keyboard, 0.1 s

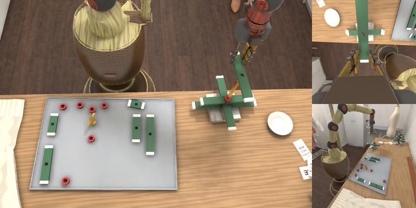R 327 789 562, 4 100 -1, -99 4 -12, 31. Base. Camera 1080, 3 90 43, 100 -4 0

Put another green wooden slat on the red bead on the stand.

> f2 x31
